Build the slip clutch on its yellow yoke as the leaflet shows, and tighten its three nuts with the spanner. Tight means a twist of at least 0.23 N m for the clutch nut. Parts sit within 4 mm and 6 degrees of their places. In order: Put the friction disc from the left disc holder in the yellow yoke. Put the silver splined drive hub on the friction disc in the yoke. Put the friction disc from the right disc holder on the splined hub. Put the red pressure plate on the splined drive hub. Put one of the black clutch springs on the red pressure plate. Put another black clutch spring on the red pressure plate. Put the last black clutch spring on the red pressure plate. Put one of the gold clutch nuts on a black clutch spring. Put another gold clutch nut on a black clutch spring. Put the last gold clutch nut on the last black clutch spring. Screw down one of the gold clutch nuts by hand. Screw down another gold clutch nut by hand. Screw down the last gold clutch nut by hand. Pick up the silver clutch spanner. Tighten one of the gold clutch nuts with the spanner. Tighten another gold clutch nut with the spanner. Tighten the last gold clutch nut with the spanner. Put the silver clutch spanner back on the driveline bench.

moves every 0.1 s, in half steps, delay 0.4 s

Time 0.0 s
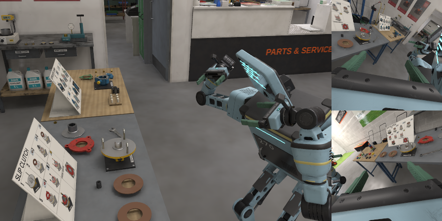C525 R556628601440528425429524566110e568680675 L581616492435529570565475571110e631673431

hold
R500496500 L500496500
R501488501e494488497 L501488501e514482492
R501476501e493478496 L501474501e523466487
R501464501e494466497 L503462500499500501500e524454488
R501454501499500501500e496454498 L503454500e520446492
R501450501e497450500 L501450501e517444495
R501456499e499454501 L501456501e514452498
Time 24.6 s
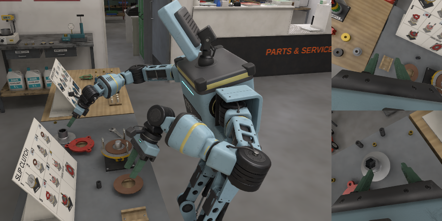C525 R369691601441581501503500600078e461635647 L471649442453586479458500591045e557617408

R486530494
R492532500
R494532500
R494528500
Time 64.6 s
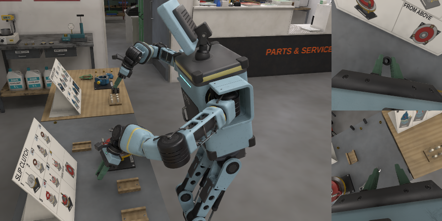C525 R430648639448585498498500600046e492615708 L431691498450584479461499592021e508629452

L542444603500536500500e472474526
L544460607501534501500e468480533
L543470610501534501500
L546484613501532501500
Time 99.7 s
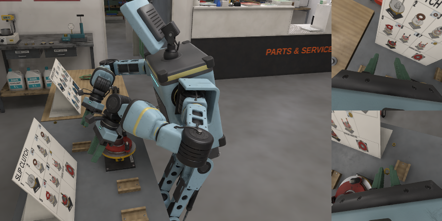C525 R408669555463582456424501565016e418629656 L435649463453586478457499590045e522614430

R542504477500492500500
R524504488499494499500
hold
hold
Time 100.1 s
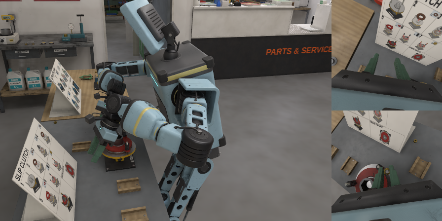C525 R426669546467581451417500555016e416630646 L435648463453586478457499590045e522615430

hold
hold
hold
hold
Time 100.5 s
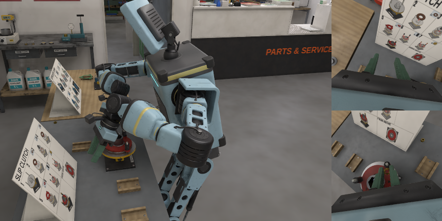C525 R430669543470580449415501552016e416631642 L435649463453586478457499590045e522614430

R493502490
R488502478501500501500
R485506473
R487508474
R492512486
R499514496
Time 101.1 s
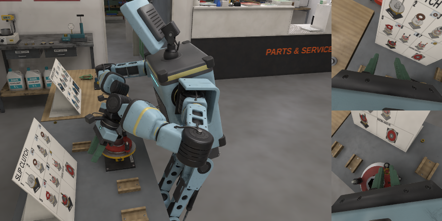C525 R429670541469581449415500552016e416631640 L435649463453586478457499590045e522614430

R500518500
R500518500
R500512500
hold
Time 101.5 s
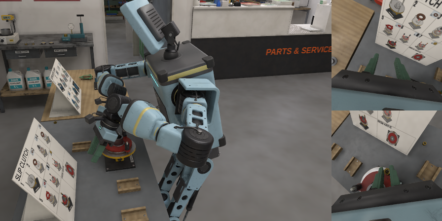C525 R427672538469581450415500552016e416633637 L435649463453586478457499590045e522614430

hold
R500500500
hold
hold
hold
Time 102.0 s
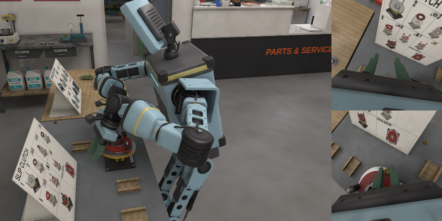C525 R427674538469581450415500552016e417634638 L435649463453586478457499590045e522614430

R500500500500500500513
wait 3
R500496500
R500486500
R487478512501506499500
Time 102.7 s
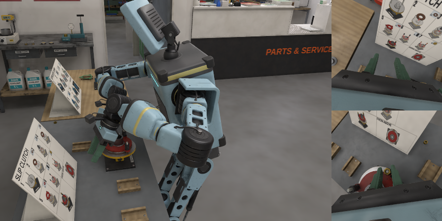C525 R427674538469581450415500552029e417634638 L435649463453586478457499590045e522614430

R453472547503518494500
R424474577504528493505
R411486595506532492500e507478584
R409498596506536492500e512484580
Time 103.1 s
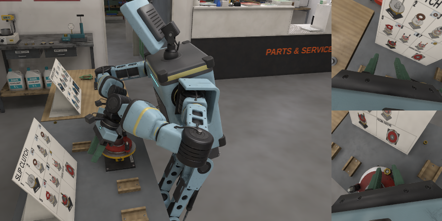C525 R427673538469581450415500552029e417633638 L435649463453586478457499590045e522614430

R412508594506540495500e516492570
R411516595506542495500e518498563
R411520595506544495500e517500556
R409524596506546497500e517502547
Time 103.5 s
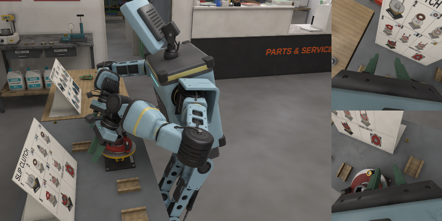C525 R411668555464584459428502569034e418628655 L435649463453586478457499590045e522614430

R411524595504546499500e516504540
R412528594503546500500e515506533
R417534592504546502500e513510526
R415532591504546504500e512508519
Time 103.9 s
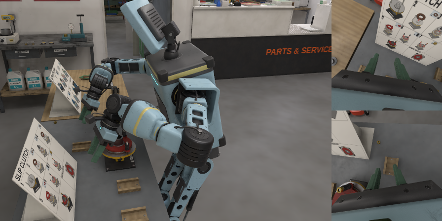C525 R394671573458587473449502586034e421628665 L435649463453586478457499590045e522614430

R415538591503546506500
R417542592501544507500
R418544588501542510500
R420546587501540510500
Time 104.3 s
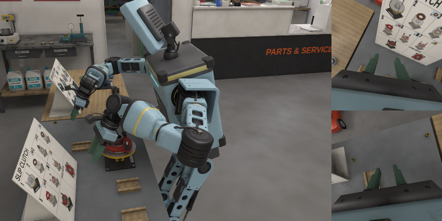C525 R373678596452588493486500599034e425630673 L435648463453586478457499590045e522614430

R421552585501538510500
R426552578501532510500
R442546561501524510500e495514483
R459534541501516507500
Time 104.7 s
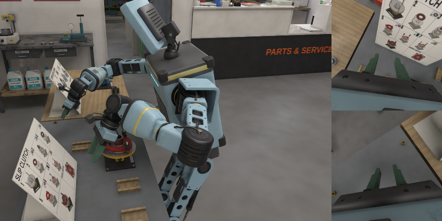C525 R357686614449585509515499599034e426633674 L435649463453586478457499590045e522614430

R474518522500508506500
R487510510500504503500
R496504504
hold
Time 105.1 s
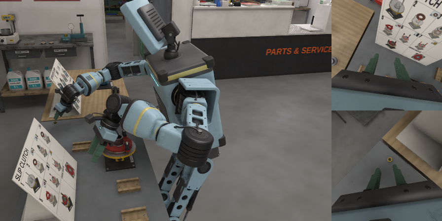C525 R341698632447582523540500592034e425638671 L435649463453586478457499590045e522614430

hold
hold
hold
hold
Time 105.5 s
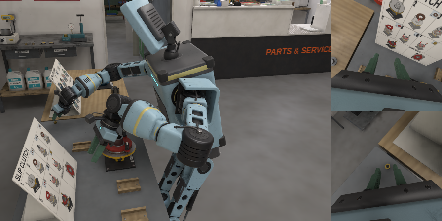C525 R339700635447581525543500590034e425639670 L435649463453586478457499590045e522614430

R491510505500502500500
R484520509500504500500
R481528509500504500500
R483530508500504500500
R489524505
R496514501
R500508500
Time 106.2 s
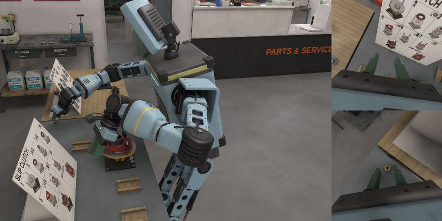C525 R337703636447581526545501589034e425640667 L435649463453586478457499590045e522614430

R500506500
R500504500
hold
hold
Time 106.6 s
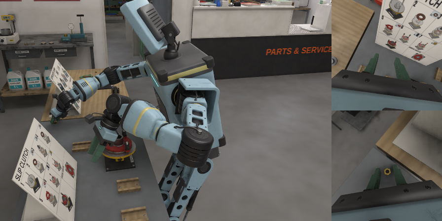C525 R335707637448581527546500589034e424642665 L435649463453586478457499590045e522614430

hold
R500500500500500500479
hold
hold
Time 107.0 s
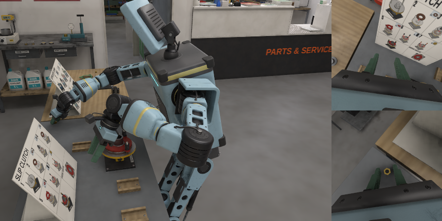C525 R335708637448581527546500589034e424642665 L435649463453586478457499590045e522614430

hold
hold
R500500500500500500496
hold
hold
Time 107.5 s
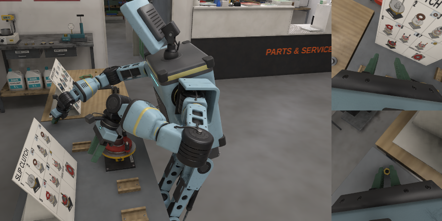C525 R335708637448581527546500589016e424642665 L435649463453586478457499590045e522614430

R500488500
R504472496500498500500
R529446475502486493500
R558428454503472483500
R578426437505462479500
R588436428503456477500
R593448423503452477500
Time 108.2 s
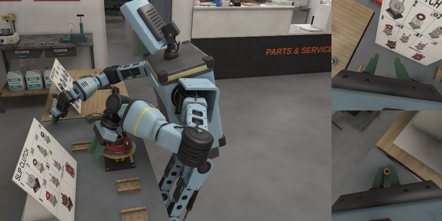C525 R336704636448581526544500590016e425640668 L435649463453586478457499590045e522614430

R594454422501450477500e501470513
R597460419501448477500
R599464421501446480500
R601470418498442483500
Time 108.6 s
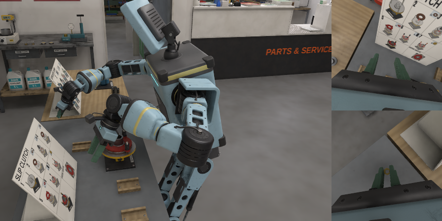C525 R352689622454588513516493599016e426633675 L435649463453586478457499590045e522614430

R600472417496440484500
R602474415495438486500
R602476415492438488500e489492483
R602478415489438491500
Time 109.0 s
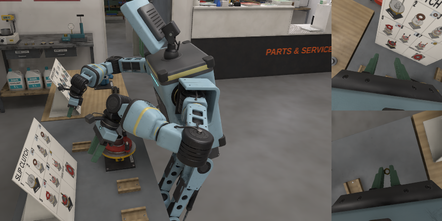C525 R373681604464593498476493597016e426629675 L435649463453586478457499590045e522614430

R603480414489438494500
R603480414486440497500
R604484415484442498500
R604486415483442500500
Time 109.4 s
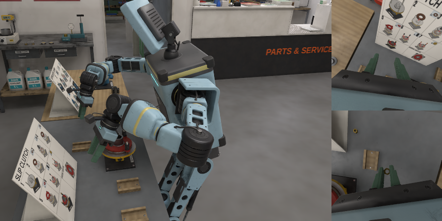C525 R392676589476595482440499580016e424627673 L435649463453586478457499590045e522614430

R604488415483444502500e485510449
R603490417480448505500e485512443
R601492418479450506500e488518437
R601498418480454505500e491524429
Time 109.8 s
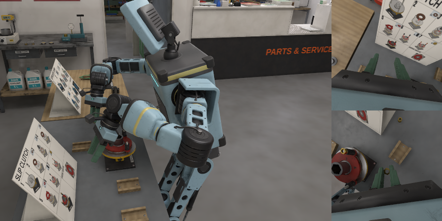C525 R417671568491593464409507540016e420630663 L435649463453586478457499590045e522614430

R599496421481458507500
R583502433484466507500
R562504449486476505500
R539502469491486503500
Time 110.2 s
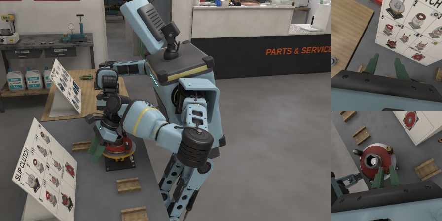C525 R439669550504587450400506502016e417633649 L435649463454586478457499590045e522614430

R522502485496494501500
R507500493
hold
hold
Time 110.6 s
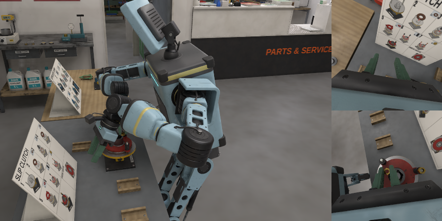C525 R455670536513581443402500479016e417637637 L435649463453586478457499590045e522614430

hold
hold
hold
hold
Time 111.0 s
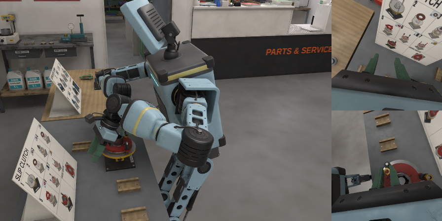C525 R457670535513581442403500478016e418638636 L435649463453586478457499590045e522614430

R503502489
R505502476
R505504470
R505508473
R503512483
R502514496
R500516500
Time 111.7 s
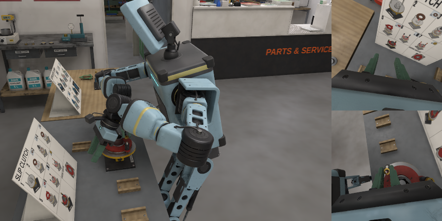C525 R457670532513581442403500477016e418638633 L435649463453586478457499590045e522614430

R501518501
R500512500
hold
hold
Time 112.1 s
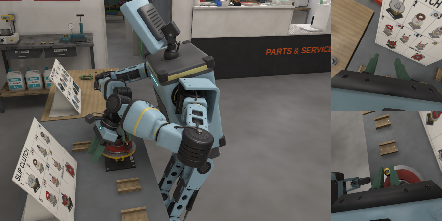C525 R458673529513581442403500478016e418639629 L435649463453586478457499590045e522614430

R499502501500498500513
hold
hold
hold
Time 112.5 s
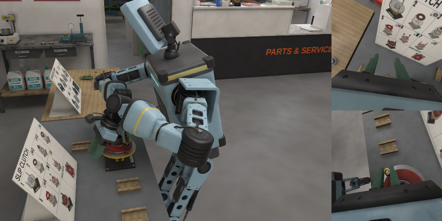C525 R458674529513580442403500478016e419641630 L435649463453586478457499590045e522614430

R501494499
R501482499
R473470503500504500500
R428462511500508500500e488464534
R393466518500510500505
